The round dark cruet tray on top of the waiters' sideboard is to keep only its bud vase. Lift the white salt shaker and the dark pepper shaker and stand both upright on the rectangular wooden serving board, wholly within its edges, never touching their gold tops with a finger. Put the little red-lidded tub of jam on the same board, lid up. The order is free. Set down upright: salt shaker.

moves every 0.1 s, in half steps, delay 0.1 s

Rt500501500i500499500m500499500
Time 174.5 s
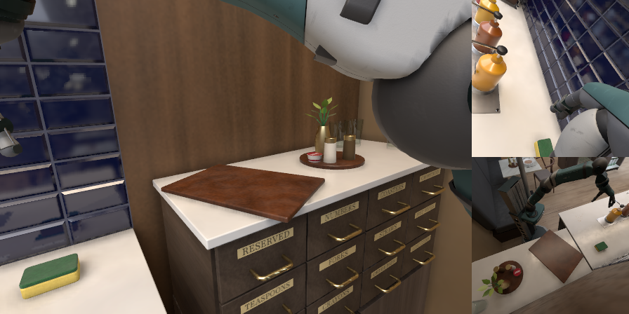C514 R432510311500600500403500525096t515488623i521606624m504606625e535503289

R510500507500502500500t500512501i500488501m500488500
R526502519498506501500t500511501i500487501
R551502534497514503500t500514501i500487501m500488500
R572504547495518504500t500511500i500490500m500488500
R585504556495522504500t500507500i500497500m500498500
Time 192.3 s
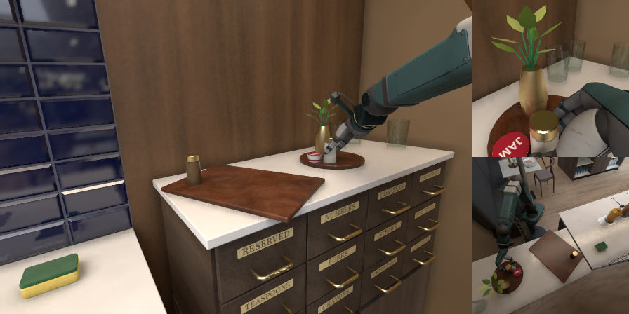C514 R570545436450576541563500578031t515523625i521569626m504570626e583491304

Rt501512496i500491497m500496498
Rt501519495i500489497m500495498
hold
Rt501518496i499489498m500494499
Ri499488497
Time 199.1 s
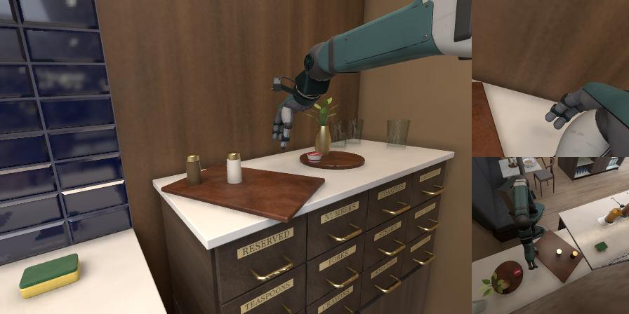C514 R532533423481598509491489599063t515508624i521586626m504586625e575493307

R555494543499478470500t500496500i500503500m500503500
R557494544499478470500t500497500
R562494544498480472500
R561494543497482475500
R559496537499484478500
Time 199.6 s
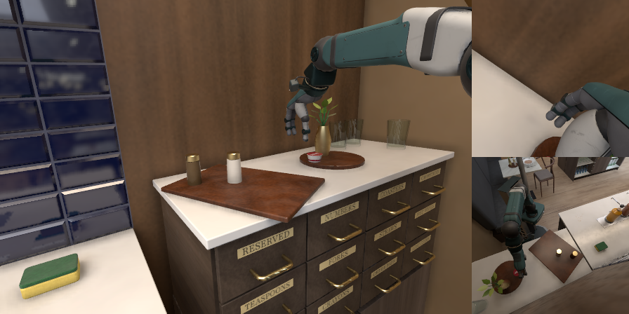C514 R548531435506600507470496595069t515505624i521589626m504589625e575500321

R545504528500488485500
R530512517500494489500
R515510509
R505504502499500498500
hold
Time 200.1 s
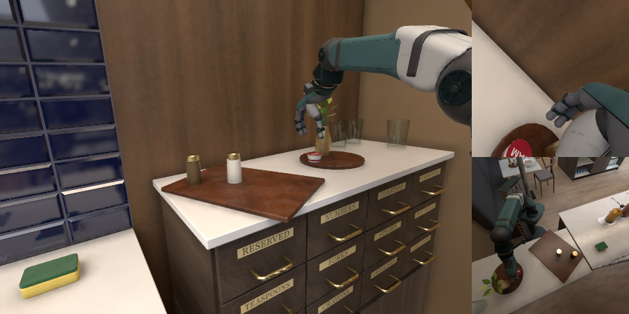C514 R556533440516599506463500593069t515505624i521589626m504589625e576503326

hold
R503516501
R507534501
R508550503
R508556503500502500500
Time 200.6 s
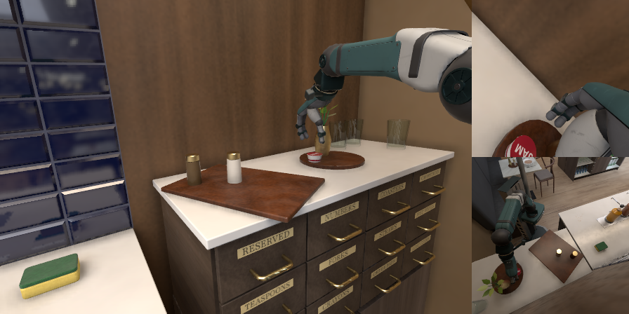C514 R557539440516598506463500593069t515505624i521589626m504589625e576502325

R508552503
R507542501t500502500
R507532501t500506500i500498500m500498500
R504524500t500501500i500501500m500500501
R503512501t500506500i500497500m500497500
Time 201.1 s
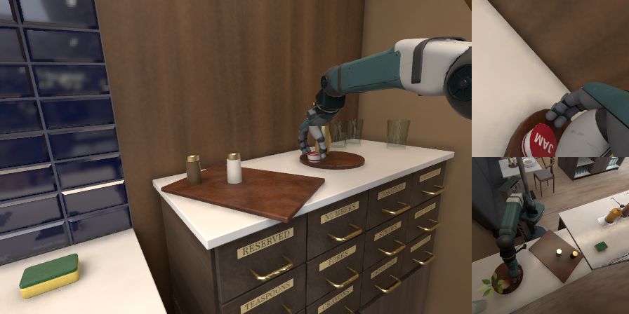C514 R559550441516598506464500593065t515508624i521588626m504588625e577502324

Rt500498500i500499500m500499500
hold
Rt500510500i500490500m500489500
Rt500512500i500489500m500488500
Ri500489500m500488500
Rt500510500i500488500m500488500
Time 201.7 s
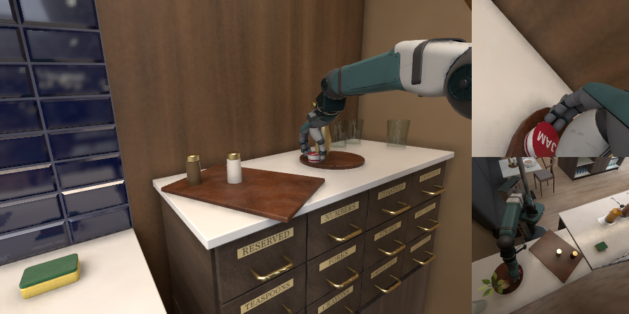C514 R559550441517598506464500593046t515517624i521578626m504577625e577502324

Rt500509500i500487500m500488500
Rt500509500i500494500m500495500
Rt500501499i500498499m500500499
Rt501508498i499496498m500500499
Rt501512497i499492498m500497499
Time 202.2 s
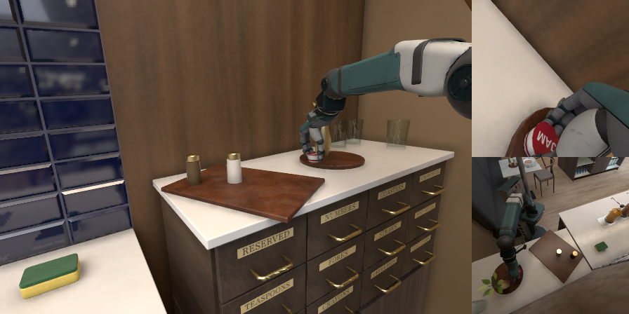C514 R559550441517598506464500593035t515520625i522571626m504570625e577502324

Rt501513497m501497499
Rt501514497i500490498m501495499
Ri500489498
hold
hold
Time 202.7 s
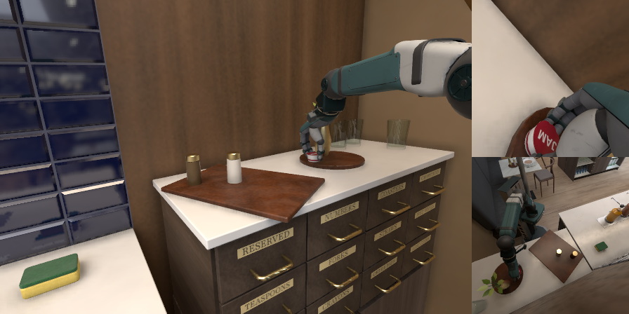C514 R559550441517598506464500593033t515522624i522571626m504570625e577502324

R500484500
R499470498
R496464486
R489464470500498500500
R471474445500494500500
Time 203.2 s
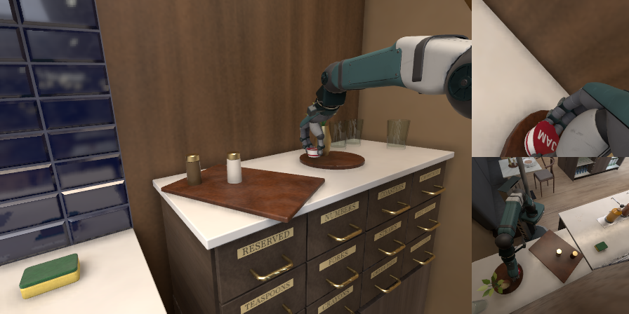C514 R559544439516598506463500593033t515522624i522570626m504570625e577500322

R452484427500490500500
R437494419500486500500
R431498421500484500500
R427500426498484501500
R421500428498482501500
